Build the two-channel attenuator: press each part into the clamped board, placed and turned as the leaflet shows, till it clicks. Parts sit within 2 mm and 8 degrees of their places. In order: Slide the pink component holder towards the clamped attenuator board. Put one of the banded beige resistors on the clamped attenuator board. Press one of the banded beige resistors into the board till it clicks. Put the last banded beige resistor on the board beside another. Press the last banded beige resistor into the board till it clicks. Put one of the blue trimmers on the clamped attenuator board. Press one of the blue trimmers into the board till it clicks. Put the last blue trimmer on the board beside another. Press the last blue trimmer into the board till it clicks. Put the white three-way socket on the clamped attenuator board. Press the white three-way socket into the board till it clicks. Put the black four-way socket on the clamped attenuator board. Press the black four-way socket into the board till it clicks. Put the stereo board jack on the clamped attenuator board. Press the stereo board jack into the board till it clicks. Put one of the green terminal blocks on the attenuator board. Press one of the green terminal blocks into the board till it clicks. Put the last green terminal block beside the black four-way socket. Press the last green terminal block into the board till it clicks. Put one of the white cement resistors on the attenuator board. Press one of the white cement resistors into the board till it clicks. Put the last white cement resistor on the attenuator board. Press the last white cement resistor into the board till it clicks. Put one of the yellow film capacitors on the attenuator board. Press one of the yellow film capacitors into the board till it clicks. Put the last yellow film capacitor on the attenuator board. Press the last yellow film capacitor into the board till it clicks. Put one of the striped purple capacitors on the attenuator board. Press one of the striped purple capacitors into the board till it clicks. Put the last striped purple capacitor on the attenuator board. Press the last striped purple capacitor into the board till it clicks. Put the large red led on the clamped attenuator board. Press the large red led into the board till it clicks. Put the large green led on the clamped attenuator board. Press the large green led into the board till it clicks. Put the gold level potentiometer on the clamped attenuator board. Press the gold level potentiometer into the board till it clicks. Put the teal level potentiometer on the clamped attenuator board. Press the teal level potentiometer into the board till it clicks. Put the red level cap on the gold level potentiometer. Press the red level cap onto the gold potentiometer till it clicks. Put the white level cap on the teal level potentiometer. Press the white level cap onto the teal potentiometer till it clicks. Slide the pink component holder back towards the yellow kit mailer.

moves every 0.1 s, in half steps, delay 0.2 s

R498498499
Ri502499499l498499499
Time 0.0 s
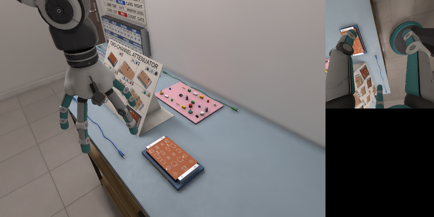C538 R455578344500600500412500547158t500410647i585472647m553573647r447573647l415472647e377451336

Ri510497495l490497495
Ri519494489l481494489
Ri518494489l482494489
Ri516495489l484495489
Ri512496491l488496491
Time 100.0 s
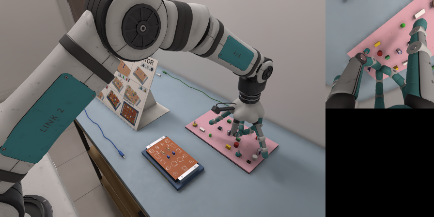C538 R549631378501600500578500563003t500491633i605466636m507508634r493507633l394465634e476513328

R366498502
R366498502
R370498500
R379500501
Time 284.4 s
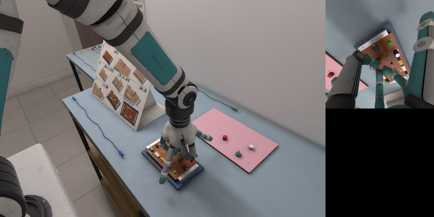C538 R501634361498600505432495573012t500486632i612463630m508511633r491511633l388464630e454492316

Rt500505500m497496500r504496499
hold
R499500497t500505500m497496500r503496500
Rt500505500m496495500r504496501
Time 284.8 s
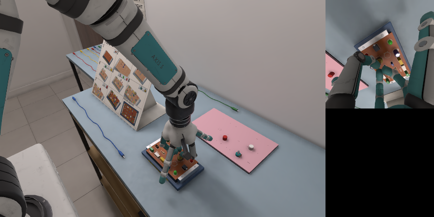C538 R502634361498600505432495573005t500490633i612463629m507509633r494508633l389464631e454492316

Rt500505500m495495501r504495502
Rt500501499m497498498r503499498
Rt500503497i496501504m496497495r504497496l501500500
Rt500504497i494502505m495497496r505497496l502500501
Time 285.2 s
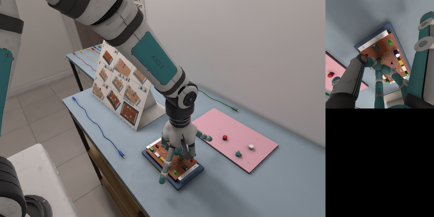C538 R502634361498600505432495573000t500493634i613463629m506506636r494505636l390464632e454492316

R501502498i494502505m495497497l502500502
R501508498
R499512497i495502504l499500499
R499514497
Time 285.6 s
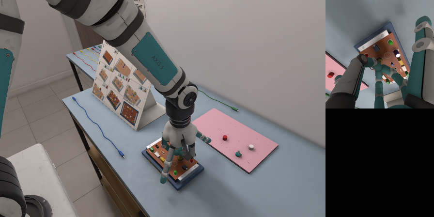C538 R502635361498600505432495573000t500494633i606465634m507506635r494505635l393465635e454493317

R498518496i495502503l501501501
R498524496i497501502l503501502
R498522496i498501502l504501503
R498518496i499500501l503501502
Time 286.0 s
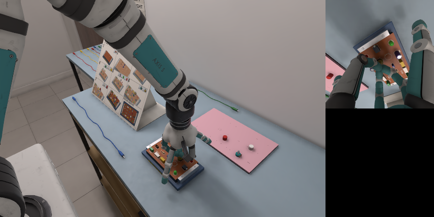C538 R502636361498600505432495573000t500495631i601467638m506506635r495506634l394466635e455493318

R498508496l503501502
R498498496
R498488496i499500500l503501502
R498480496r504496497
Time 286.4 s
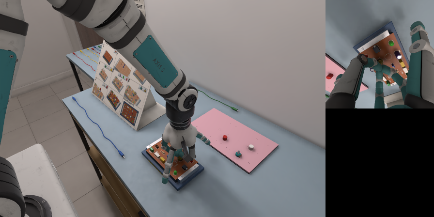C538 R502636361498600505432495573000t500495632i600467639m506506635r495506635l398467638e455493317

R499476497t500500499i503499498m498499497r502499498l498500499
R499476497t500494499i509497494m501503497r498504498l492497494
R499482497t500490499i513496490m503507498r496508499l488496491
R499488497t500491500m503506498r497507498
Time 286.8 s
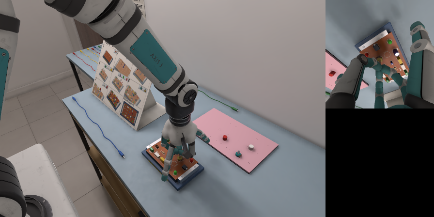C538 R502631361498600505432495573001t500493632i603466637m507507634r494506634l397467637e452491315

R500492500l494498495
Ri504499497m501502500
hold
Ri502499498
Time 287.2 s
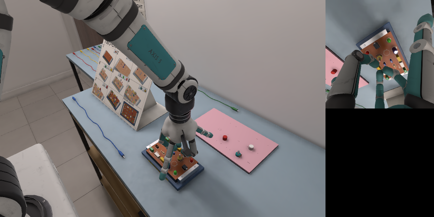C538 R502630361498600505432495573015t500484632i611464631m509512633r491513632l388464630e451491315

R502500497
R514500499
R530498501
R550498502498502499500
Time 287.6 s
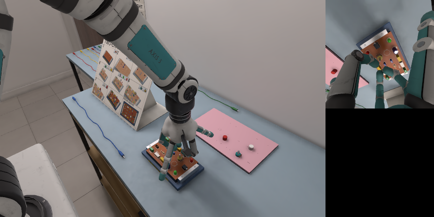C538 R503630362498600505432495573016t500484632i613463629m509513633r491513632l387463629e452491315

R569498506498504499500t500501500m499499500r501499500
R588498508498504499500t500502499i499501501m499498499r501498499l501501501
R604498508497506498500t500501500i500501500m499499500r500499500l500500499
R611500509495506497500i500500499l500500499
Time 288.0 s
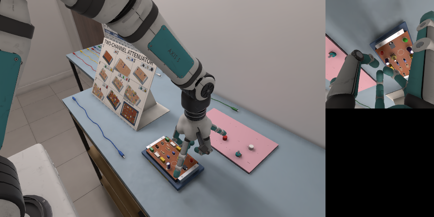C538 R518630363498600504434496575014t500485632i612463630m509512633r491512632l387463629e460496318

R608502510497506498500l499499499
R594504509497506498500i501499499
R578508506
R560514505499502497500
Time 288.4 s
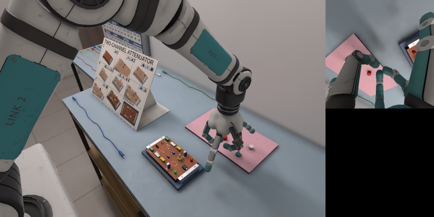C538 R541631366499600500437499578013t500485632i612463629m508512633r491512632l387463628e473506322

R545518503
R527518502
R513516501
R505508499
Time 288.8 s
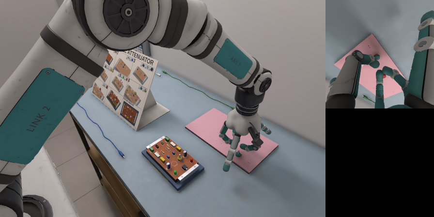C538 R552635367500600500438500578013t500485632i613463629m508512633r491512632l387463629e480514324

R499502497
hold
hold
R500508500
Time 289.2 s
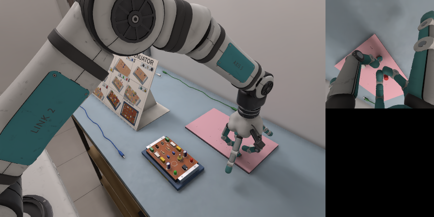C538 R552636367500600500438500578013t500485632i613463629m508512633r491512632l387463629e480515324

R500518500
R498522499
R498520499
R498514499
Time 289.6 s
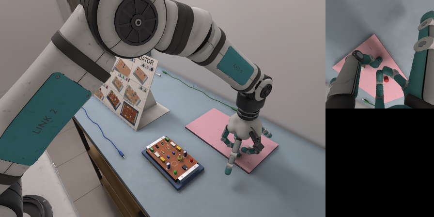C538 R552640367500600500438500578013t500485632i613463629m508512633r491512632l387463629e482517325

R499508497
hold
R499500497
Rt500501500m499499500r501499500
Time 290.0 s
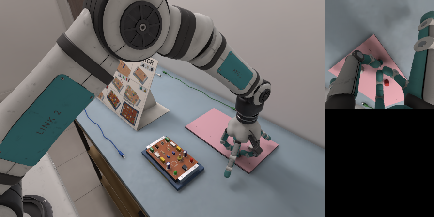C538 R552642367500600500438500578013t500485632i613463629m508512633r491512632l387463629e482518325

Rt500505500m497496500r503497500
hold
Rt500505500m497496500r503496500
Rt500505500m497495500r503496500
Rt500505500m496495501r503496500
Rt500505500m495495501r504495501
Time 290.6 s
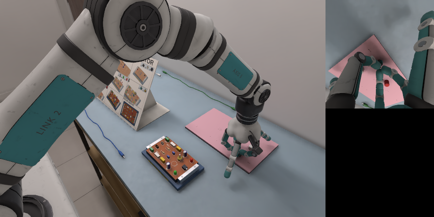C538 R552642367500600500438500578004t500491632i613463629m507508633r493508633l387463629e482518325

Rt500501499m498499498r502499499l501501501
Rt500502497i495502504m497498495r502498496l504502503
Ri494502505l506502505
Ri494502505m498498496l506502505
